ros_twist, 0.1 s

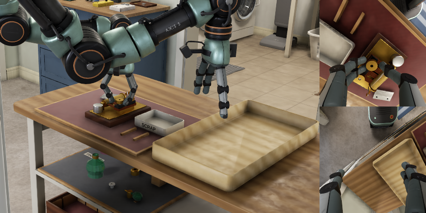R 564 -184 257, 0 1 -100, 0 100 1, 126, tips 0 -75 146, 12 74 147, -12 74 147. L 445 301 80, 0 1 -100, -93 38 1, 29, tips 0 23 146, 12 -22 147, -12 -22 147. Base. Camera 124 -1253 693, 26 89 -37, 96 -27 4

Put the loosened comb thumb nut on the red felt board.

right_twist: {linear: {x: 0.000, y: 0.000, z: 0.000}, angular: {x: 0.00, y: 0.00, z: 0.00}}
right_gripper: {position: 0.126}
right_thumb: {thumb_x: 0.000, thumb_y: 0.000, thumb_z: 0.000}
right_index: {index_x: 0.000, index_y: 0.000, index_z: 0.000}
right_middle: {middle_x: 0.000, middle_y: 0.000, middle_z: 0.000}
left_twist: {linear: {x: 0.000, y: 0.000, z: 0.000}, angular: {x: 0.00, y: 0.00, z: 0.00}}
left_gripper: {position: 0.020}
left_thumb: {thumb_x: 0.000, thumb_y: -0.040, thumb_z: 0.000}
left_index: {index_x: 0.000, index_y: 0.030, index_z: 0.000}
left_middle: {middle_x: 0.000, middle_y: 0.030, middle_z: 0.000}
cmd_vel: {linear: {x: 0.000, y: 0.000}, angular: {z: 0.00}}
